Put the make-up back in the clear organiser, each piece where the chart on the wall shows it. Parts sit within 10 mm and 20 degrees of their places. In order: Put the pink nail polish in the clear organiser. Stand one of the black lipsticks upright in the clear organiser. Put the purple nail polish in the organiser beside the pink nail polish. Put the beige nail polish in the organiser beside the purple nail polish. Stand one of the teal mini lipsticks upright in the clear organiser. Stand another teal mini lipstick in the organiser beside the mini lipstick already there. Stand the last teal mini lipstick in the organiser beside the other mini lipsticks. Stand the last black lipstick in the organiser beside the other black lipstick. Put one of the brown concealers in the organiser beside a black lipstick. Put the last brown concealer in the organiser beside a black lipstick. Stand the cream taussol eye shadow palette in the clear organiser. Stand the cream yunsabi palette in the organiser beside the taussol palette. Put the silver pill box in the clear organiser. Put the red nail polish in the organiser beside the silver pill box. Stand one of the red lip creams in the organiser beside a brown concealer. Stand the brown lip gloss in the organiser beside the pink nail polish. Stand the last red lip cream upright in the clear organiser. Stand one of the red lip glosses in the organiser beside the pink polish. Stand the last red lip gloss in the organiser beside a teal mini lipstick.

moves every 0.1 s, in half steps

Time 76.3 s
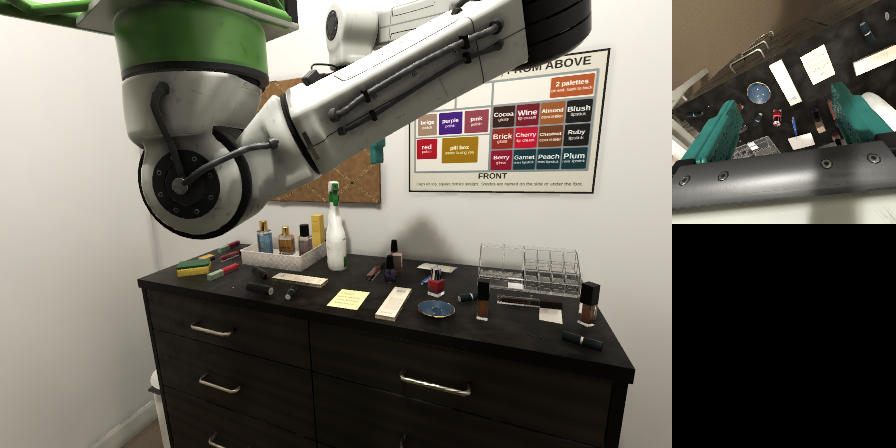C513 R507511413500600500425499566094e550472345

hold
R500496500
R500484500e500486500
R500470500e500470500
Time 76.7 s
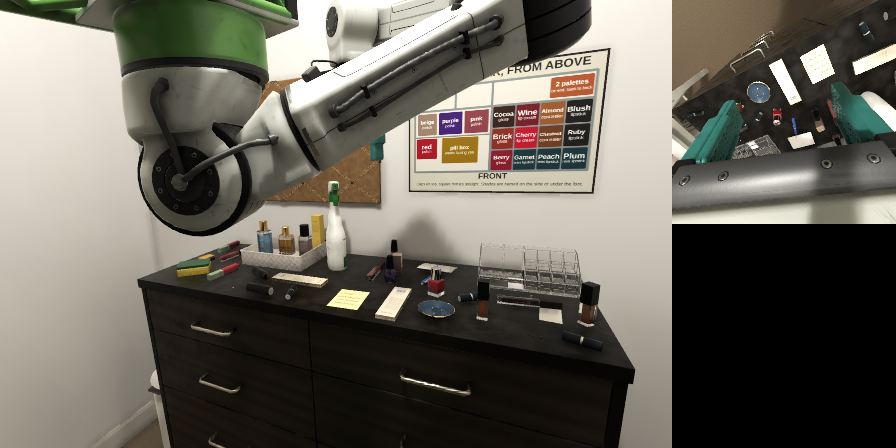C513 R507508414500600500425499566094e549471345

R498458499e500458500
R500448500e498454499
R500450500e498456499
R500458500e500460500
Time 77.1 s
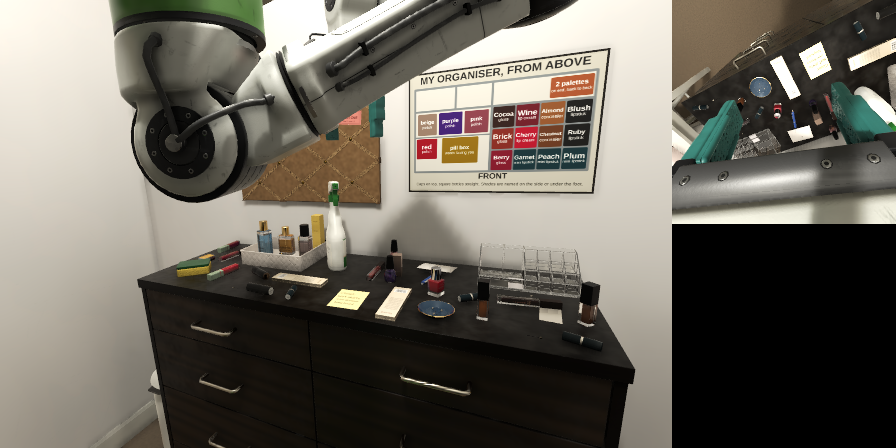C513 R508498414500600500425500566094e549461345

R498460499e500460500
R498460499e500460500
R500460500e500460500
R500462500e500460500
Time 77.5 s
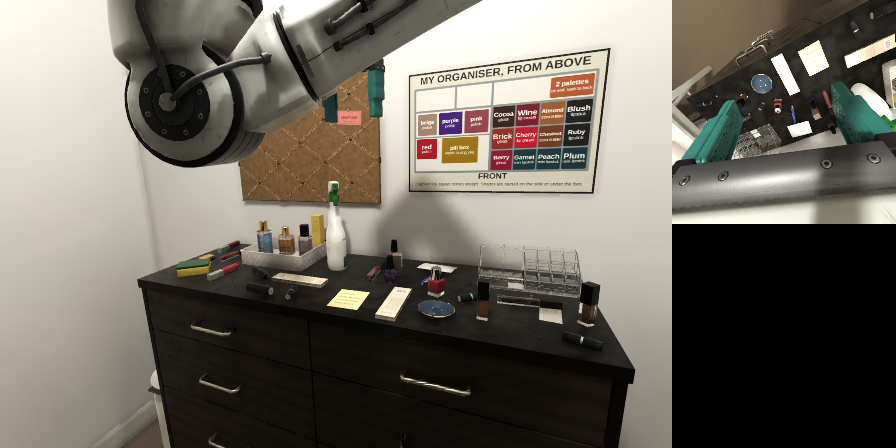C513 R507491413500600500425500566094e549453345

R500460500e500460500
R500458500e500460500
R500460500e500462500
R500466500e502464501
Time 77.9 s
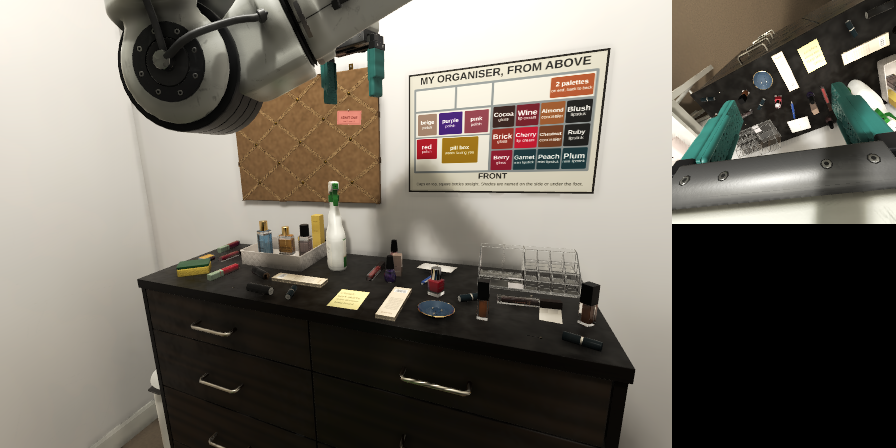C513 R508482414500600500425500566094e549444345

R500474500e503468500
Re503480500
hold
hold
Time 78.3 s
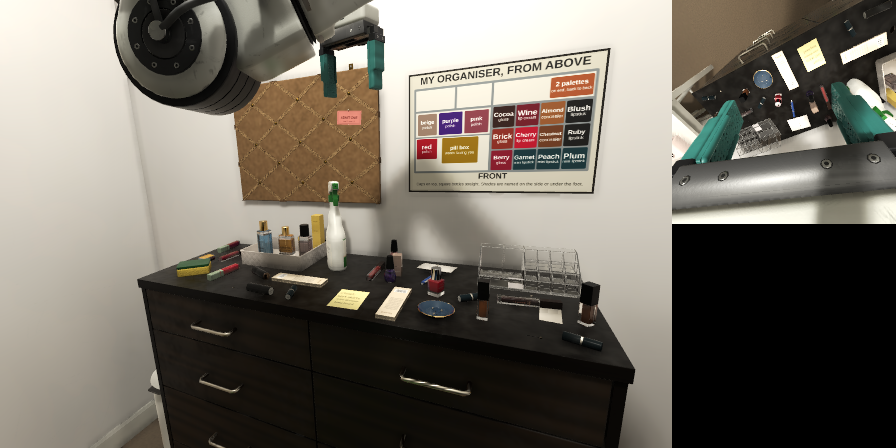C513 R508479414500600500425499566094e550440345

hold
R498496499
hold
E507499
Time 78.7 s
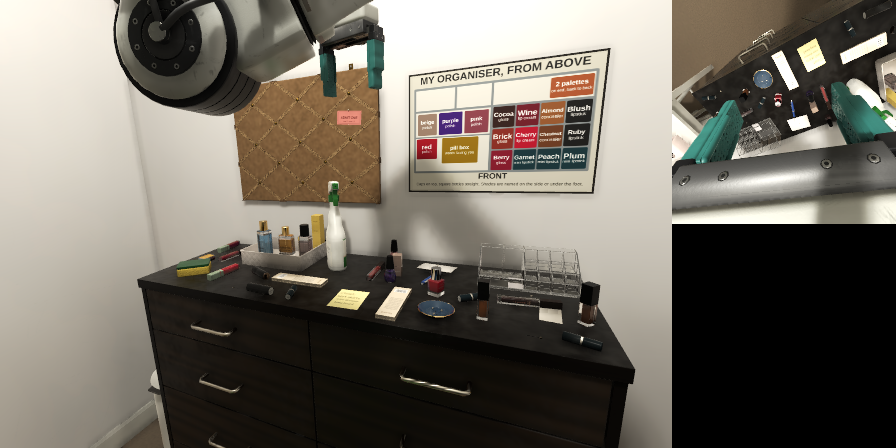C513 R507479413500600500425499566094e550440345

E527497
E551494
R500500500 E564493
E556494
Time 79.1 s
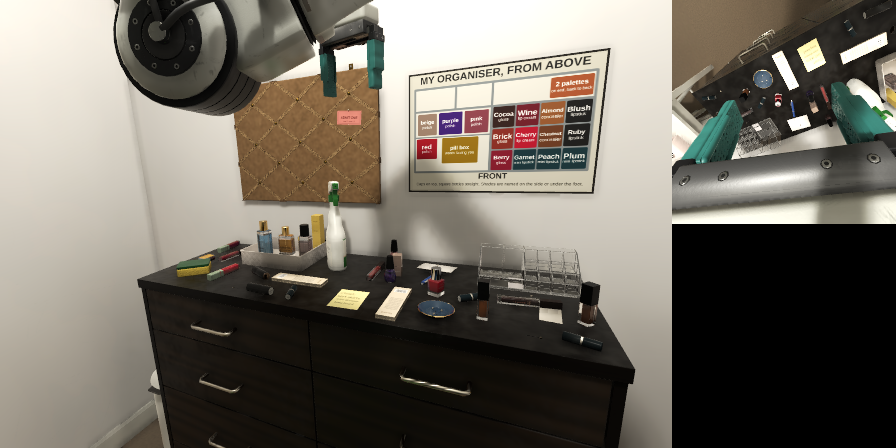C513 R507479413500600500425500566094e550440345

hold
hold
hold
hold
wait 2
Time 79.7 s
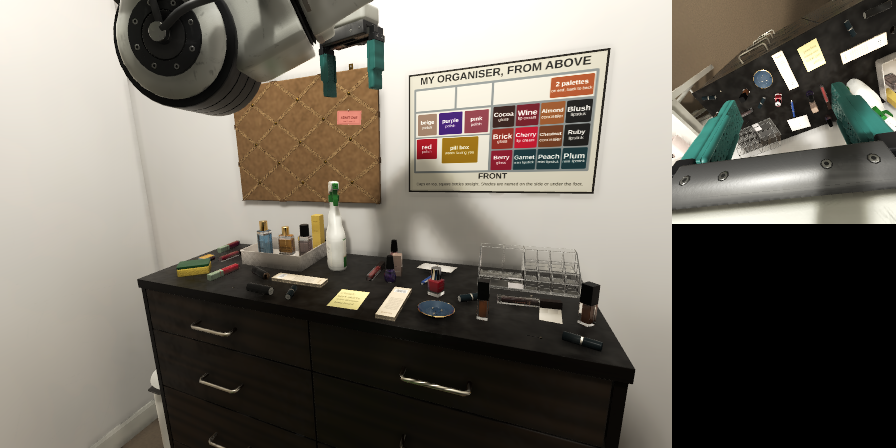C513 R507479414500600500425500566094e550440345

hold
R511486495
R526480491503496498500
R548496485508490494500
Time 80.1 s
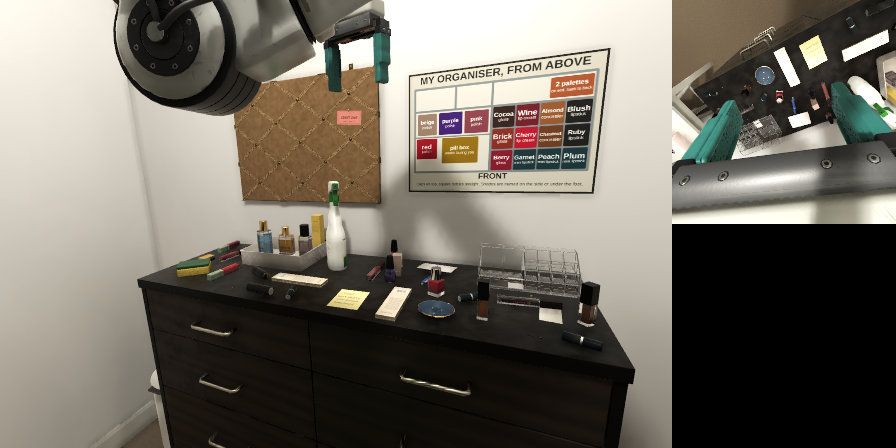C513 R511477412501600502423499564094e550440343

R566522479512484489500
R582544473513482488500
R588558471513482491500e506552412
R591564472511486492500e495542407
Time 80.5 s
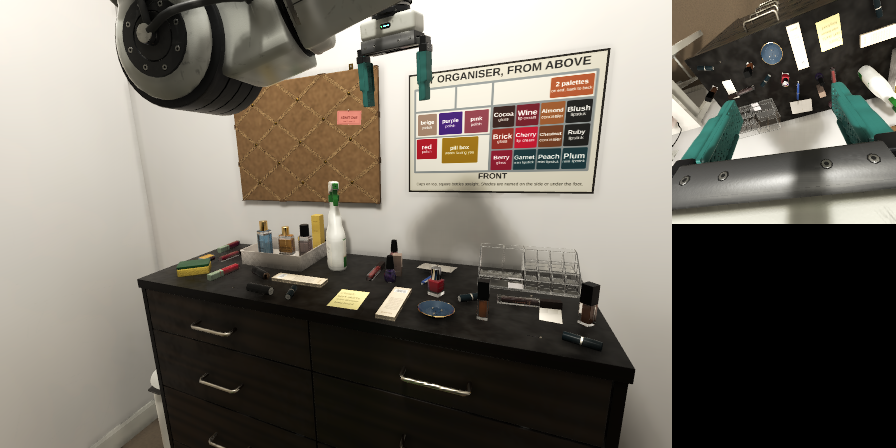C513 R529487407507599512416499554094e552450328

R589566470510488493500e493550419
R588566469506492495500
R590566468505494497500
R588566469
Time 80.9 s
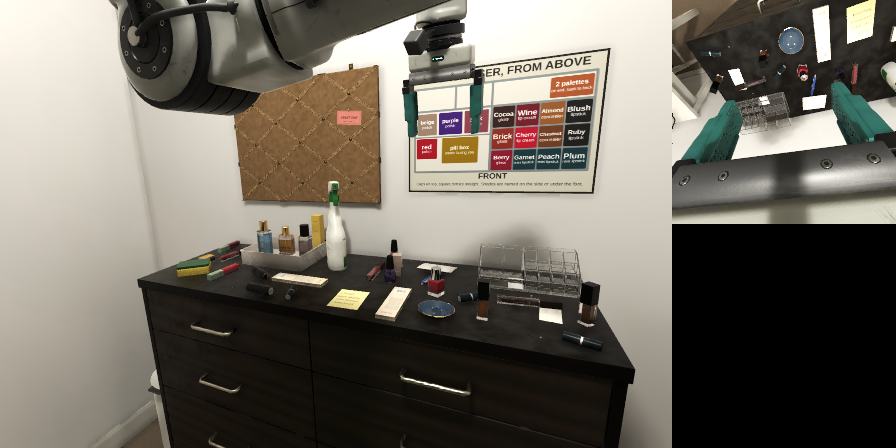C513 R548501400509598517413500549094e551463312

R588564469503498498500
R582558471
R573550472
R558538478
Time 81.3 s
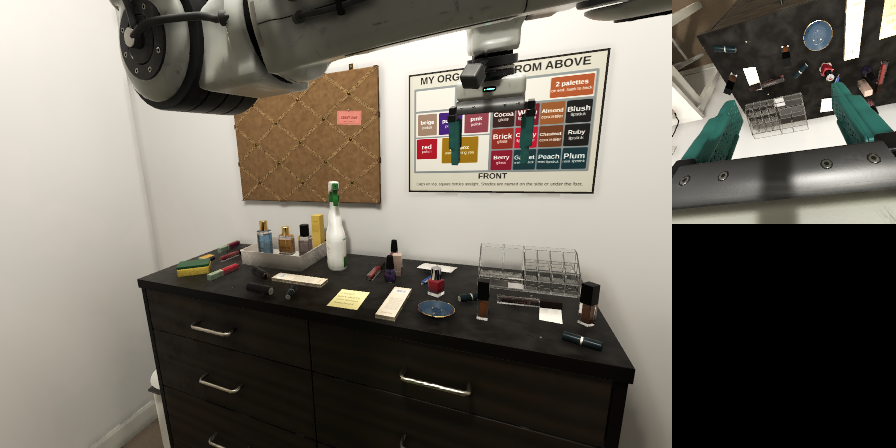C513 R565514395509598519413499548094e549474304

R541526485
R521512492
hold
hold
hold
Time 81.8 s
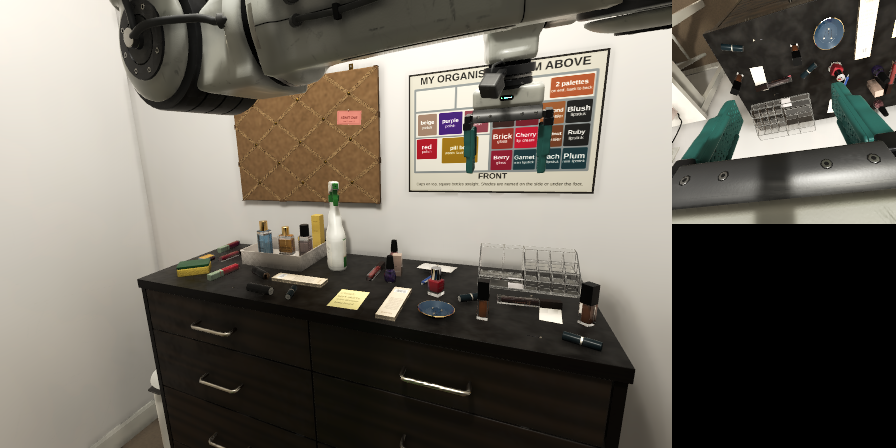C513 R569516393510598518413500549094e549476303

hold
hold
R498498501
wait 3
E492500
E468500
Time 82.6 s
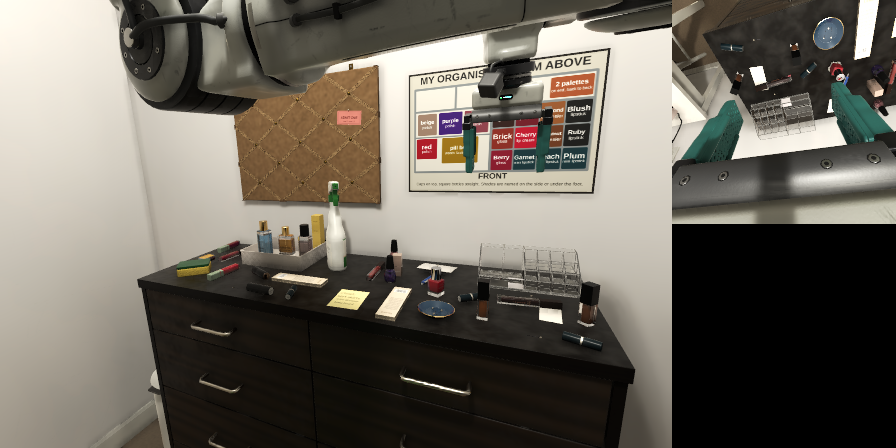C513 R569516393510598518413500549094e549476303

E437500
E411500
E403500
E416500
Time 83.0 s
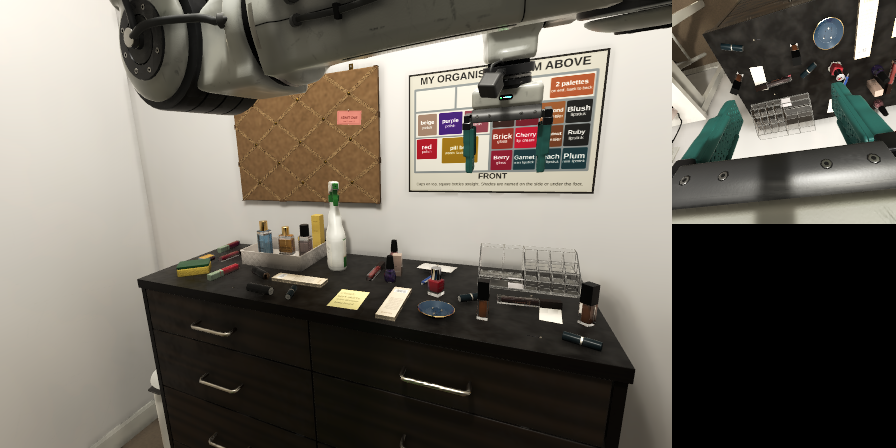C513 R569516393510598518413500549094e549476303

E446500
hold
hold
hold
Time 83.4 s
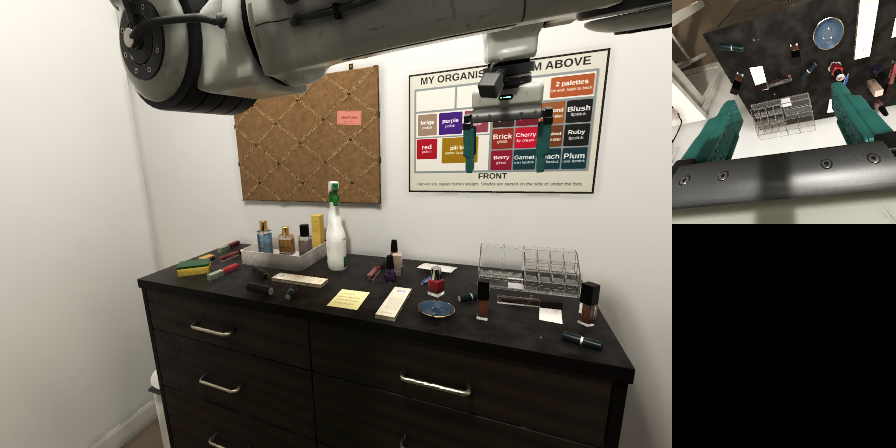C513 R569516393510598518413500549094e549476303

hold
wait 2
R495488515495512502460
R491478535491526505460
R484488565487544509460
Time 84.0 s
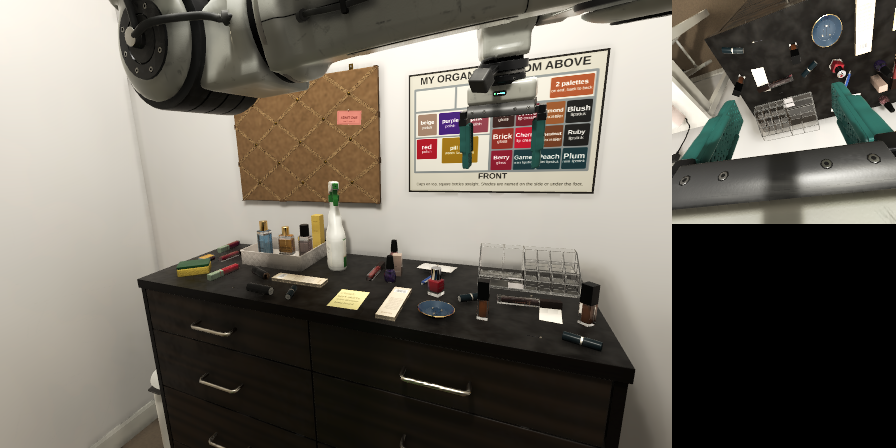C513 R568514397510598514417500556091e551472308

R477508586484560517460
R470522601481572522460
R466530603482578525467
R466534605487578525500
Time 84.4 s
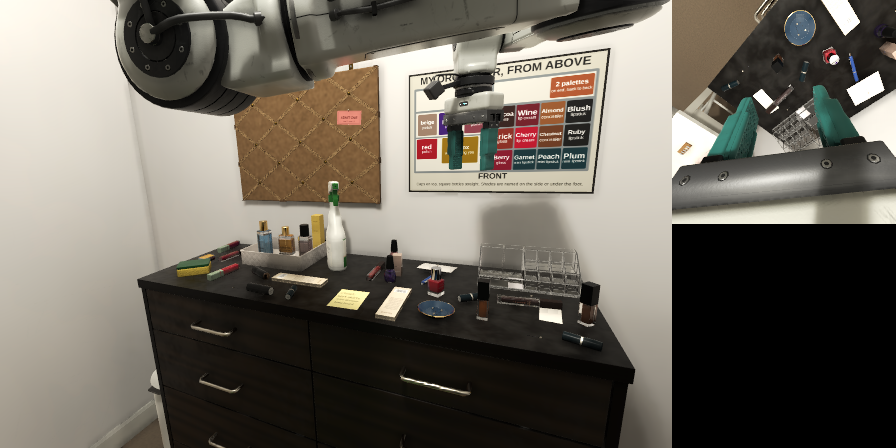C513 R562517417498600499455500589055e557469336

R465538607492578527500
R465540607498580530500
R467544608501580531500
R468546610507578529500
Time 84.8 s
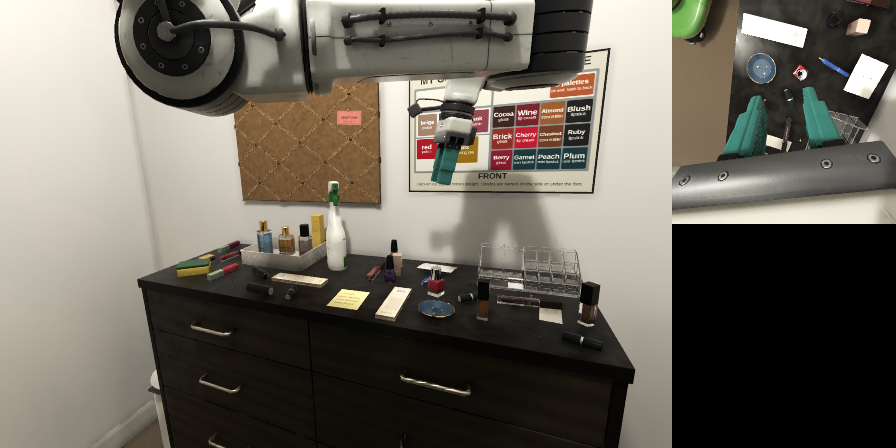C513 R555525437478598501504500600040e557478357

R469548613511578529500
R472548615514578526500
R475550614518578523500
R478552613523578521500
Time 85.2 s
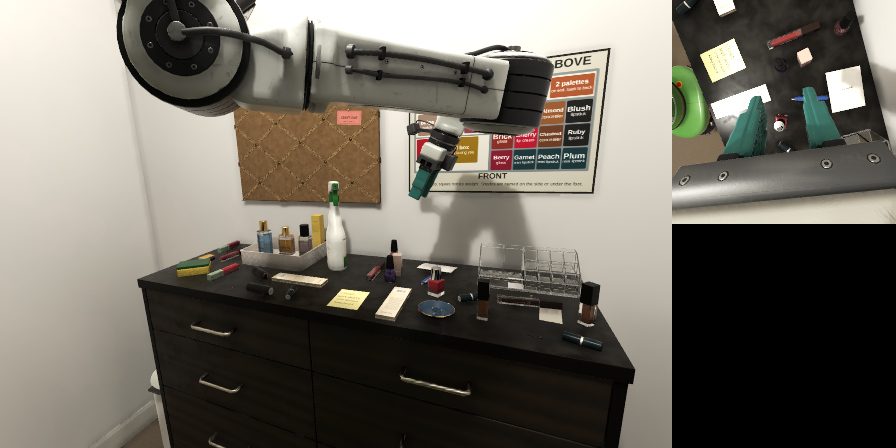C513 R548537464465590527563501578040e554491367

R480552612527578519500
R483554611527574514500
R485558605528570511500
R488558594525562507500e477552522
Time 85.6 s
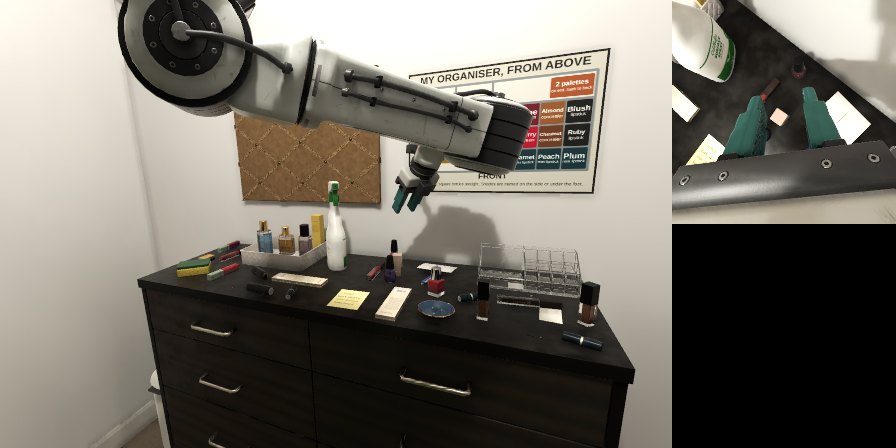C513 R544549487478579558594501534040e550503371

R493554578523550504500e477542527
R496546557515534500500
R500536535510518498500
R502518516505508498500
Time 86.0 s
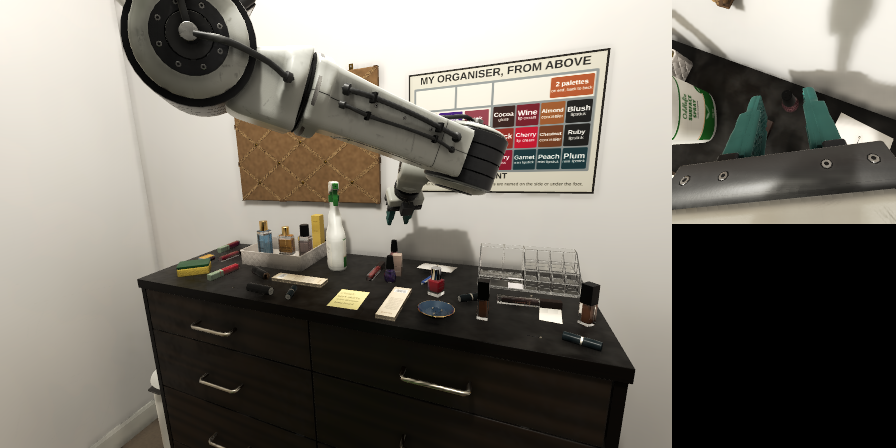C513 R543560500494572569600500509040e546510377

R500506504
hold
hold
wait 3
R501498498
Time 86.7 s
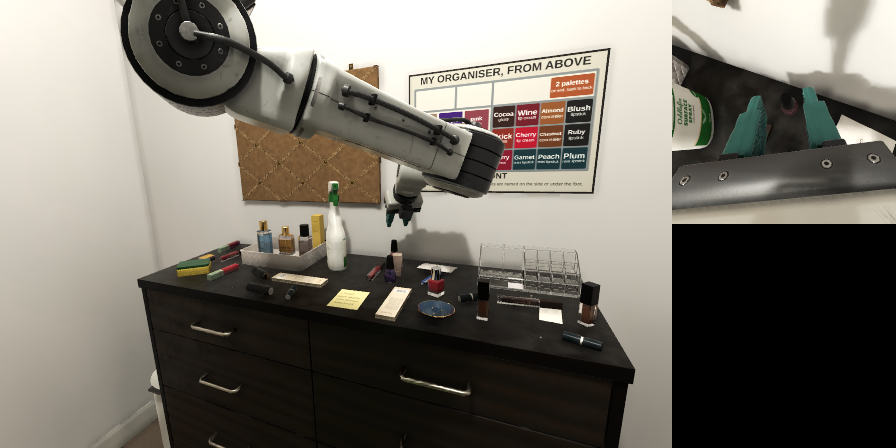C513 R543561501495571570600500508040e545510377

hold
hold
hold
R499526508
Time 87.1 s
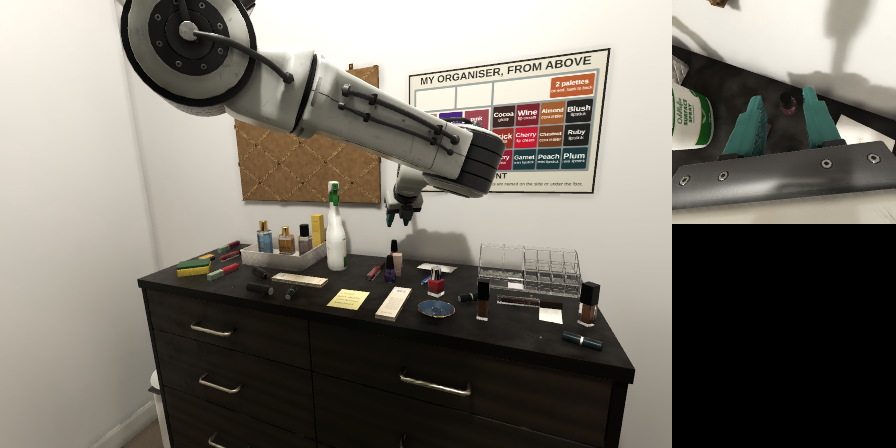C513 R543561501495571570600500508040e546510377

R497554516502500501500
R495574522
R495574522500500500460
R495562520
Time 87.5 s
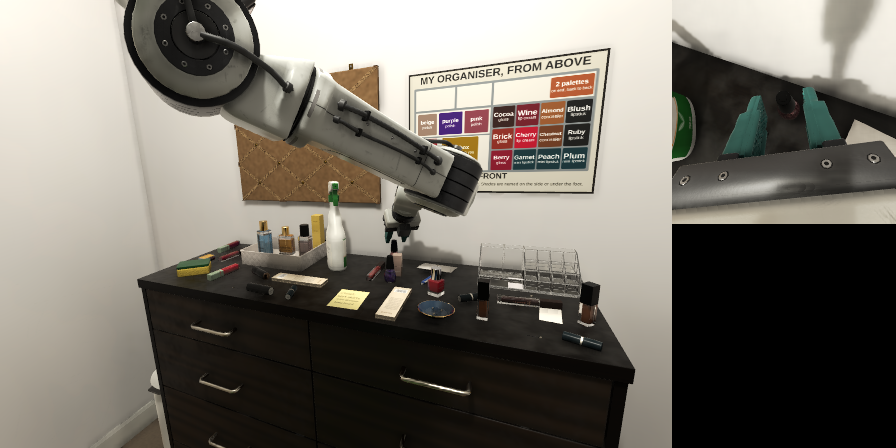C513 R542576505494571570600500508040e540518382

R498544514
R499522506
hold
hold
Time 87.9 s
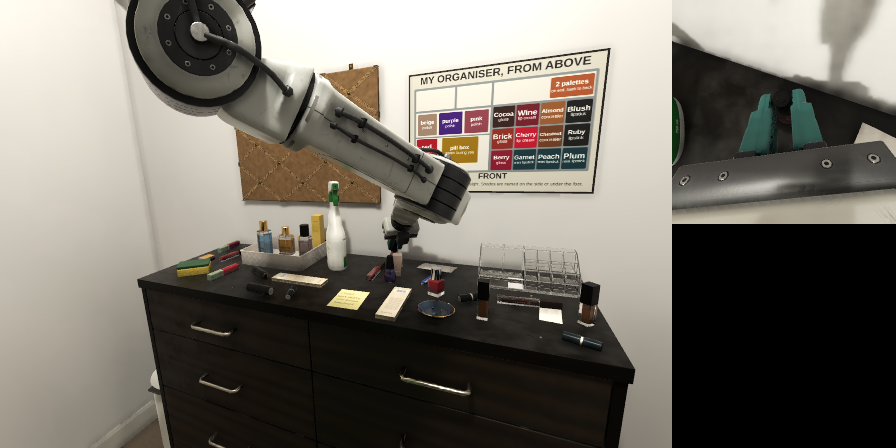C513 R542580506495571570600500508019e536521385

hold
hold
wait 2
R503474499
R509446495
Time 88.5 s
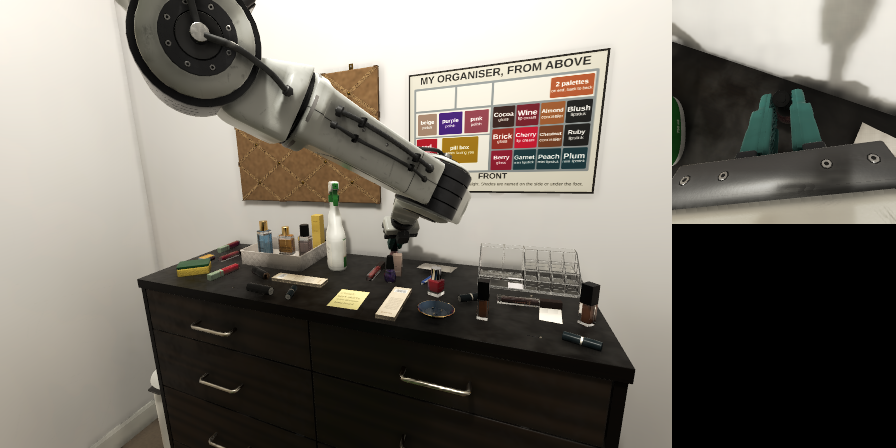C513 R542579506495571570600500508018e537520385

R529426480500504500500
R549422465500508500500
R570424452500512500500
R585432444499518502500
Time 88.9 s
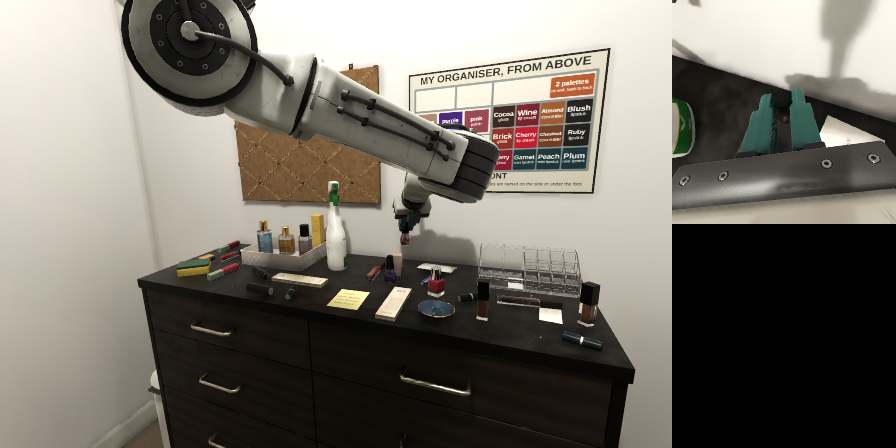C513 R549565501498571571600500503018e545511377

R594442437499526502500
R597450436500530500500
R600458433500536500500
R603464432500542500500
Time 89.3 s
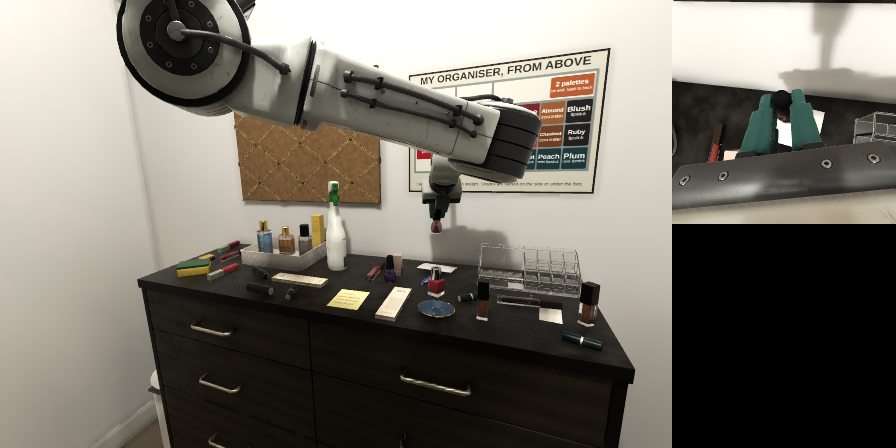C513 R572552487514571569598500480018e552503364

R606470430500546500500
R609478429500552500500
R610490427498558499500
R605502427498562499500
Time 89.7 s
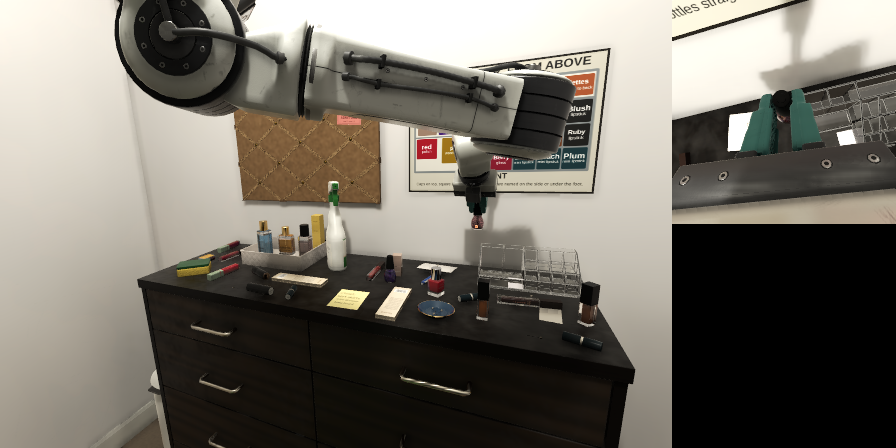C513 R593547473535571561587501450018e555496356

R594520433501560498500
R576538444501554498500
R549546465500536500500
R520542485500518500500
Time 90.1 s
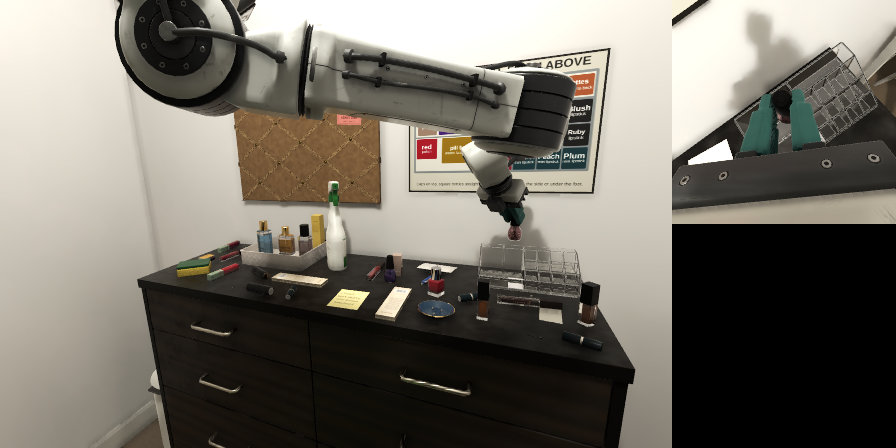C513 R612554460557571542559500419018e555497357

R505526494
R500508500
hold
hold
hold
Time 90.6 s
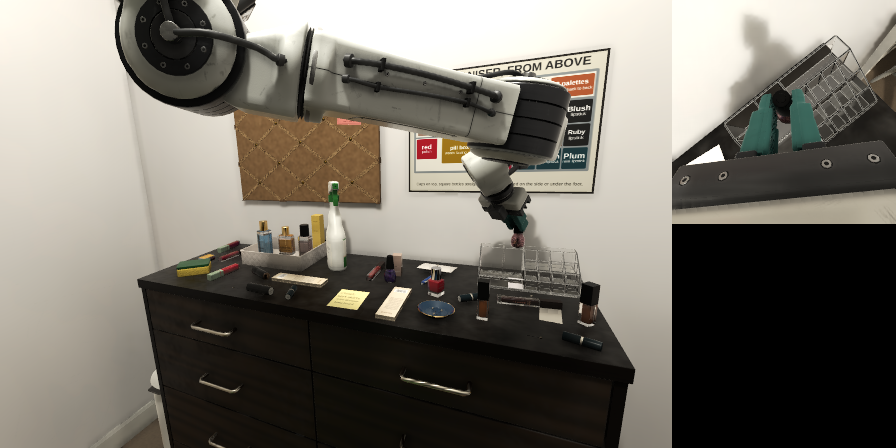C513 R613557459558571540556500417018e554498358

hold
hold
R497500501
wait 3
R498498499497500501500
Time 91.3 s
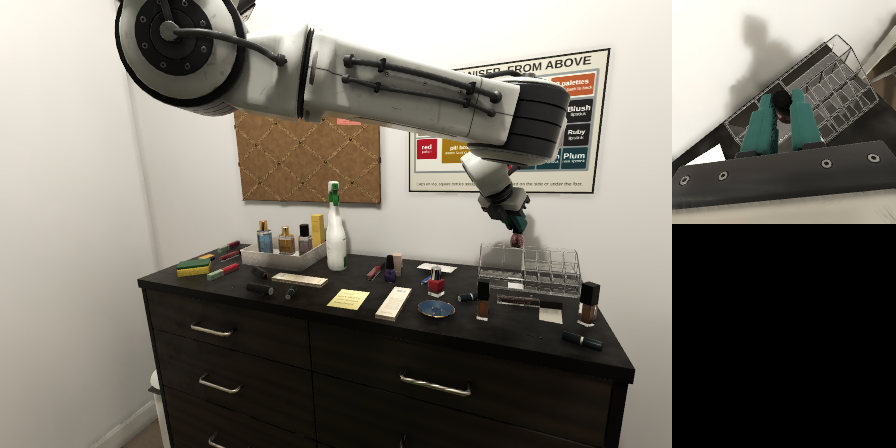C513 R612557460558571540557500417018e554498358

R497500497
R496510498
R498522499
R498534499
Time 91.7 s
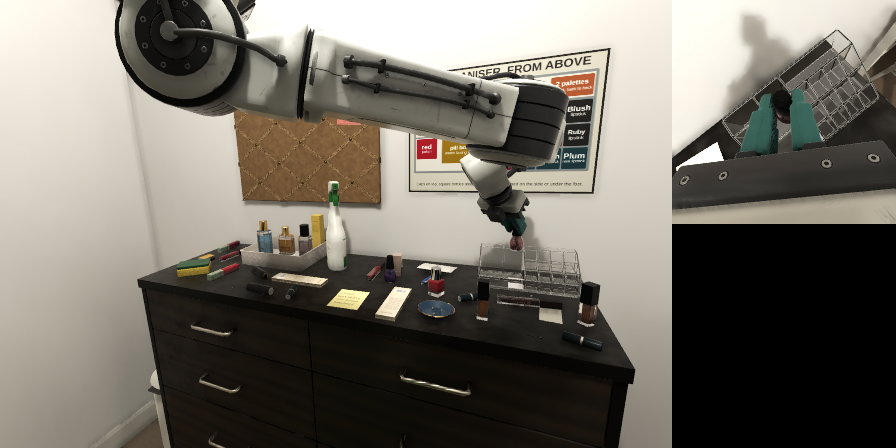C513 R612559459558571539557500417018e554499359

R499540497
R501546498
R500550500
R500546500
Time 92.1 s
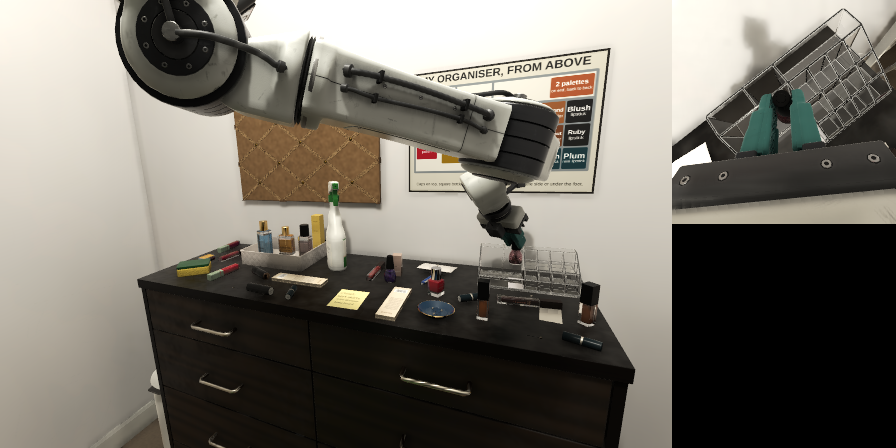C513 R612570459558571539557500418018e552505360

R498540499
R498528499
R500518500
R500508500
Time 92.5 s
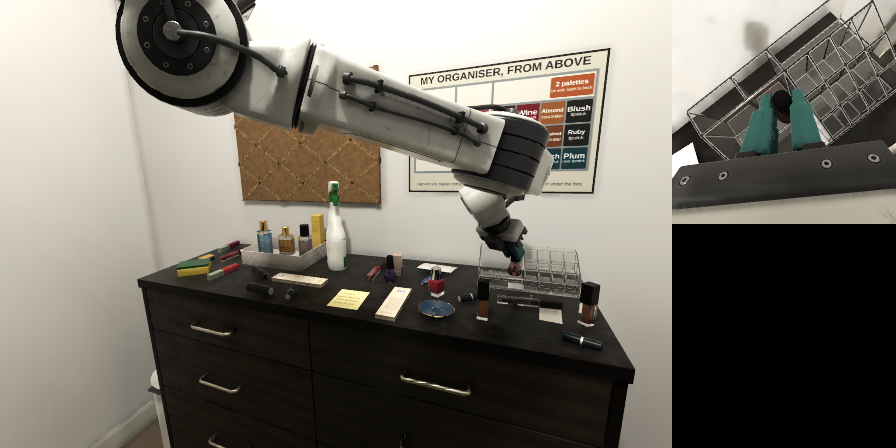C513 R612576459558571539557500417018e551508362

R500504500500500500510
R501502498500500500506
hold
hold
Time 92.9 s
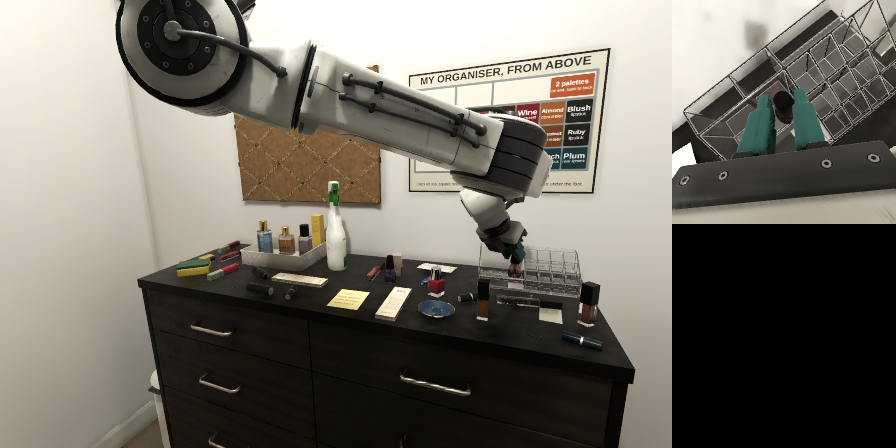C513 R612577459558571539557500418024e551508362

hold
hold
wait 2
R484480491
R469464482
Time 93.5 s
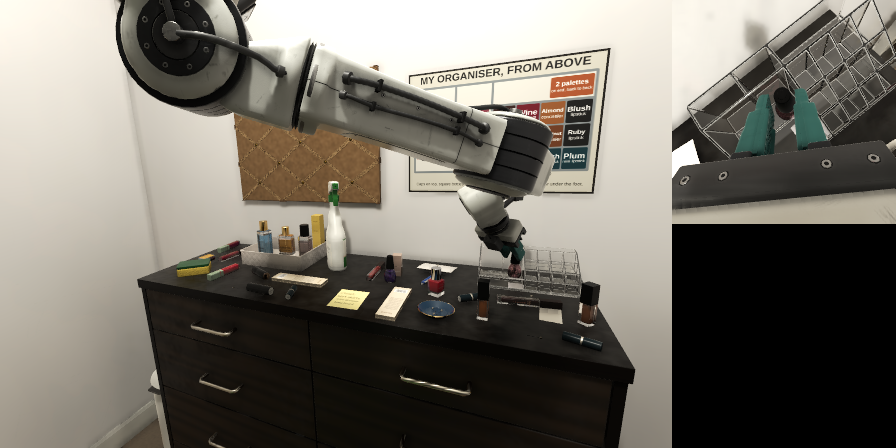C513 R610574458558571539557500418024e551508360

R458456477500496500500
R445460480499490502518
R421464486496476505500
R397472495495458506500
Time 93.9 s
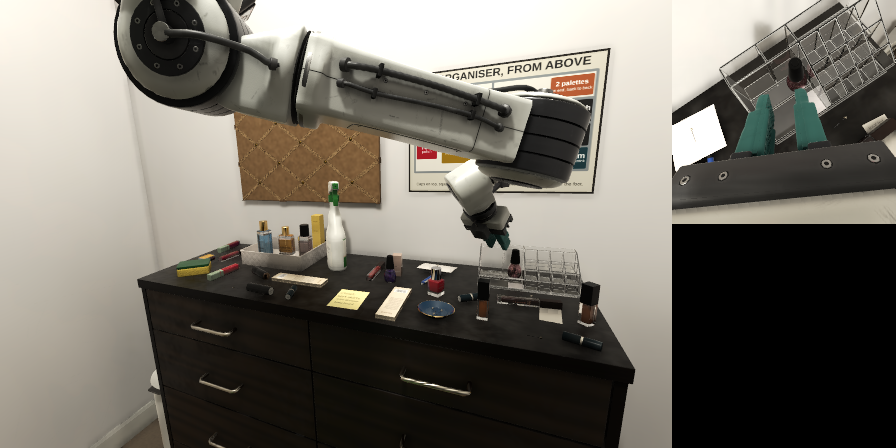C513 R596566454551573545566500425028e554504349

R378484504492446507500
R371492510490440507500
R366500514490436507500
R366506514490434507500
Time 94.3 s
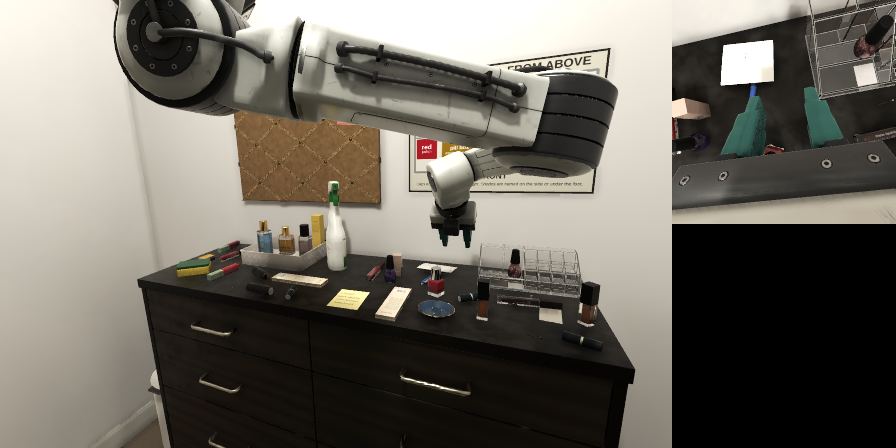C513 R569565456525578557592499460042e555501342

R366508514489434506500
R365510516489434504500
R368514515490434502500
R370516516488436501500
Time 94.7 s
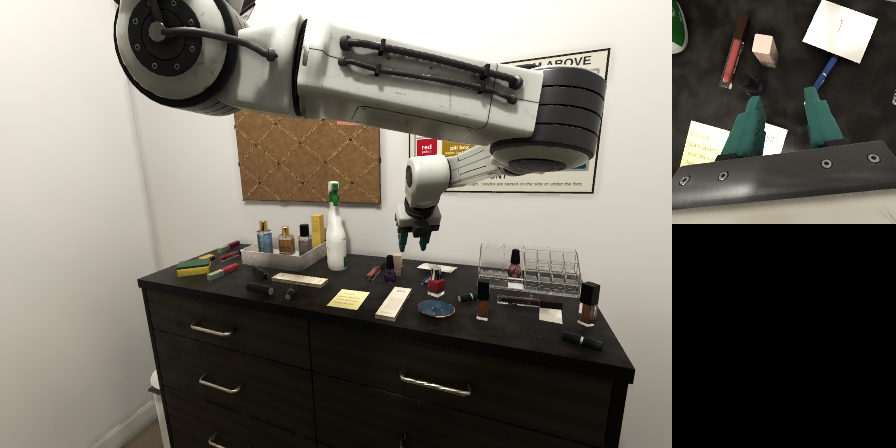C513 R541568458497583556600499507042e555499345

R370516516489438500500
R371516514489440500500
R374520511492444499500
R376522512493446497500
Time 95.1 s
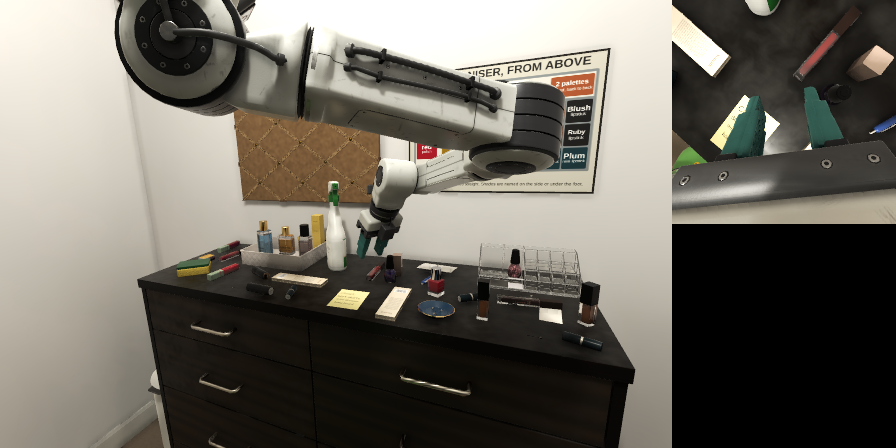C513 R517571461479586545590500543042e554501357

R376522512493450497500
R378522513493454497500
R383524511495462496500
R388524511495468496500
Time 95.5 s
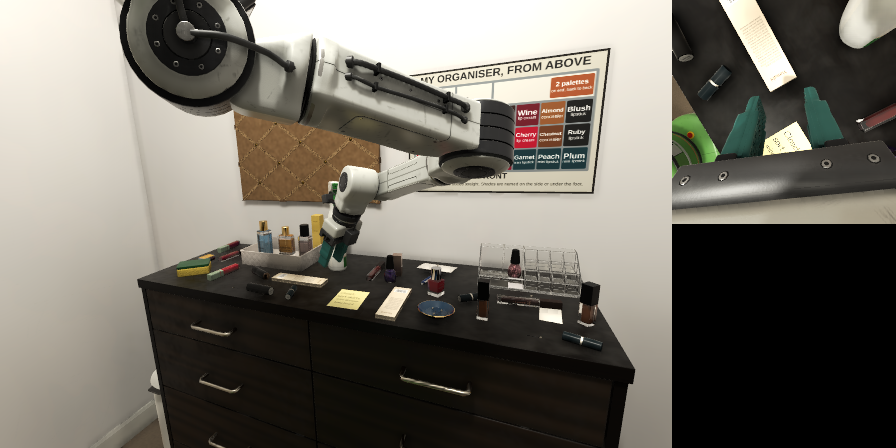C513 R489577463468589531569500573042e549503374

R404520509496478498500
R425516506498488499500
R459508503
hold
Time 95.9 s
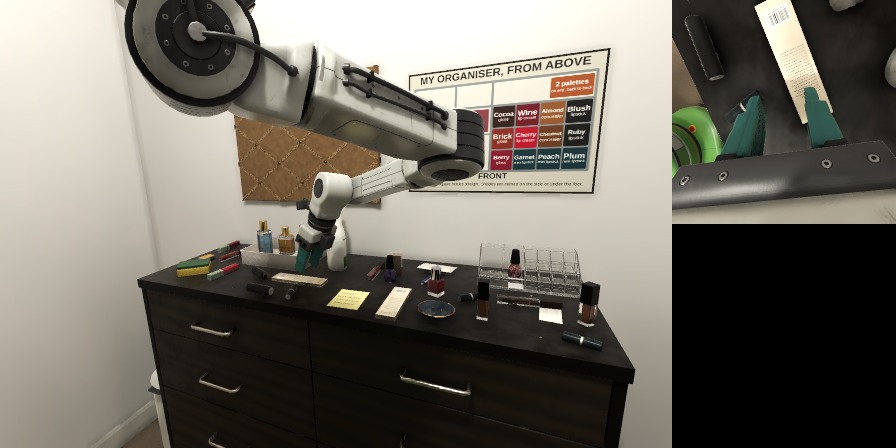C513 R475580464466590527562500578042e544505385

R500500500
hold
hold
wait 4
R492476499497500497500
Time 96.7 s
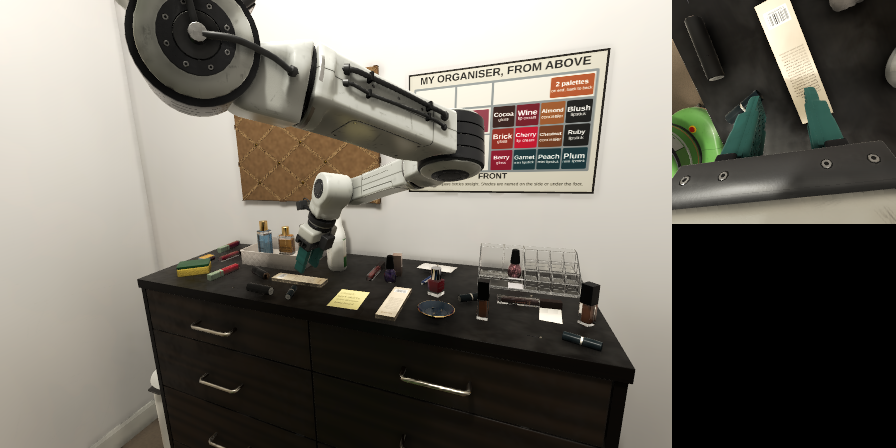C513 R475580464466590527563501578042e544505385

R480452500492498490500
R453446503484494477500
R427454506475492467500
R407468506468490459500
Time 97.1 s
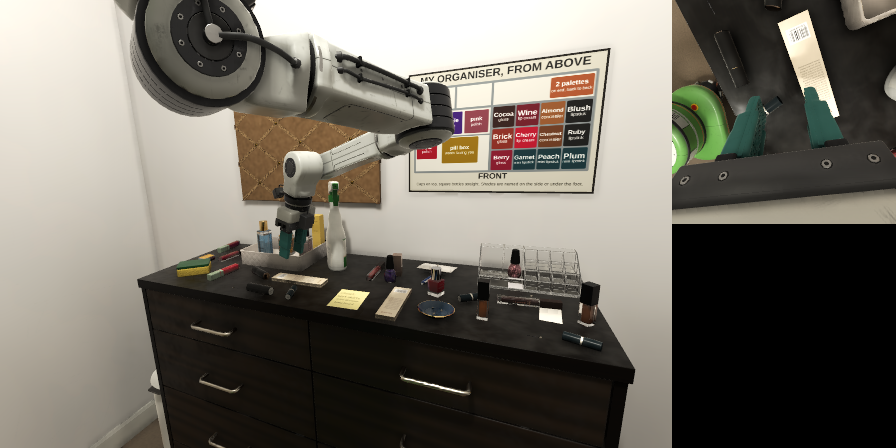C513 R464569465483598513559500581042e537492401

R403480506466490454500
R401492506468488450500
R402500504468488450500
R409512503470490454500
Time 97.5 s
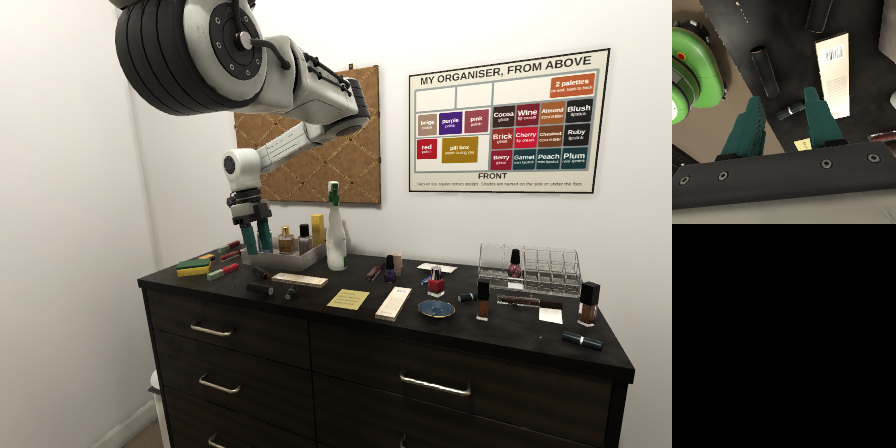C513 R446568466514599491553500585042e503484428

R421520500475490458500
R448528498483492470500
R473530497491496481500
R493522497496498489500
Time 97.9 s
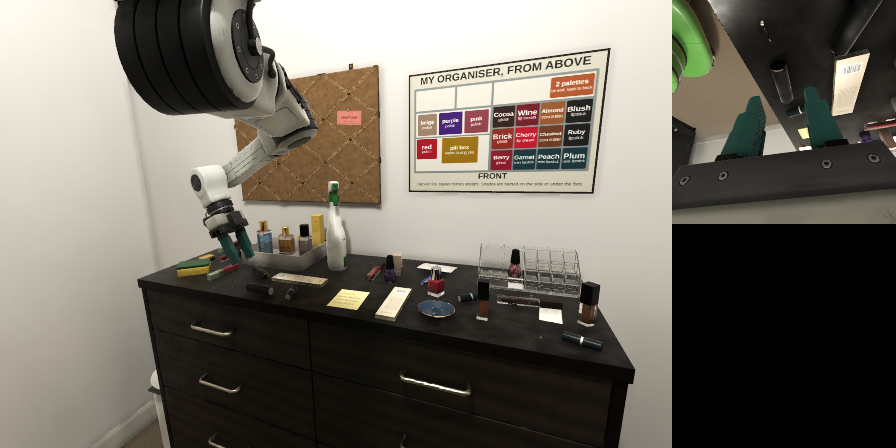C513 R434574466537590479549500587042e476489435

hold
hold
hold
R507524494
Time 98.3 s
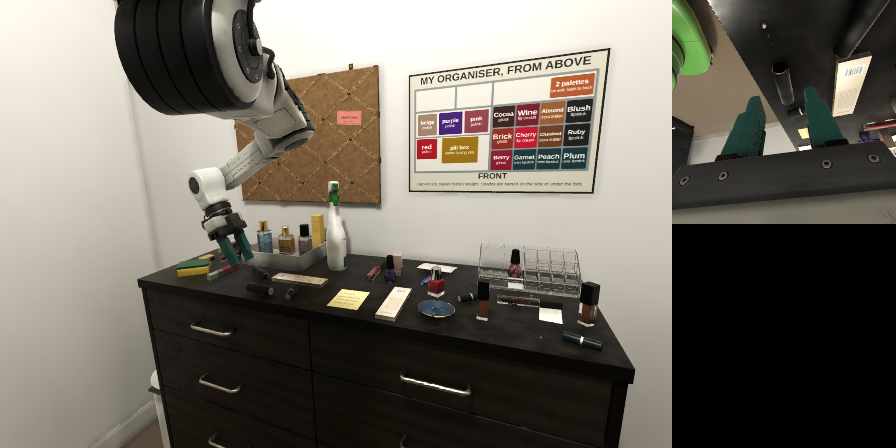C513 R434575466539590479548500588042e474489436

R516548490501500503500
R523564484
R523564484499500502493
R517556486500500500500
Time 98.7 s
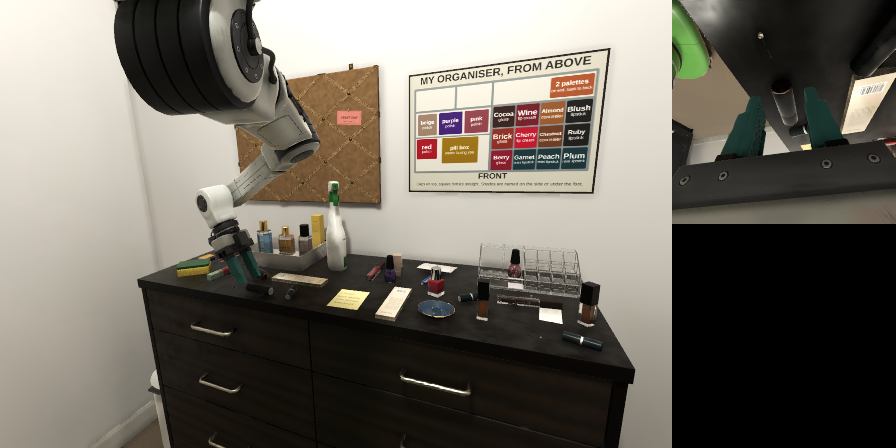C513 R438588462538590478548501588042e477496434

R512540492500500500493
R507520494
hold
hold
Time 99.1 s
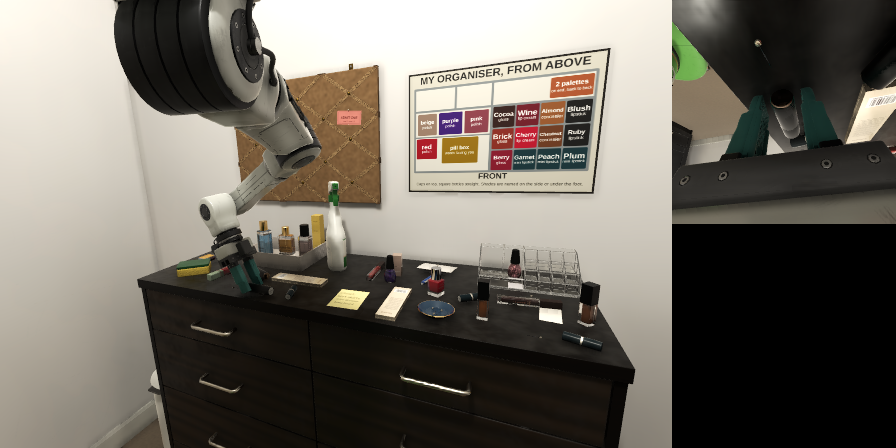C513 R440592461538590479548501588035e477499433

R500498500500500500493
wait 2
R500500500500500500493
hold
R500500500500500500493
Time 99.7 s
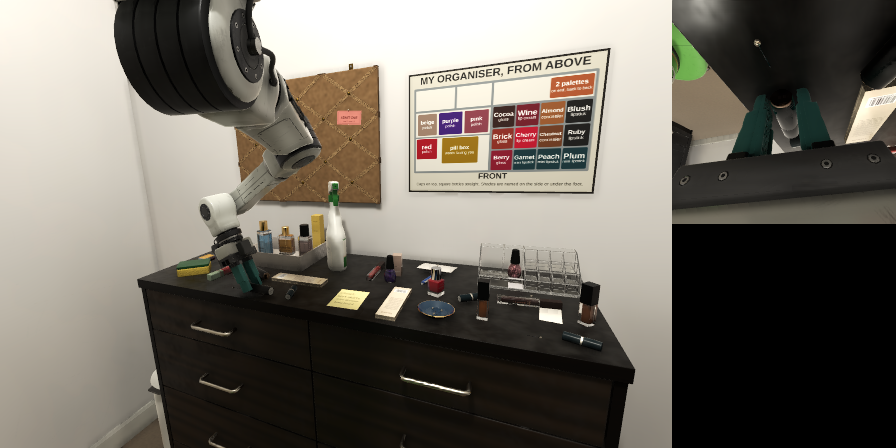C513 R440592462538590478548501587028e477499433

hold
R498498499500500500493
hold
R500500500502500501493
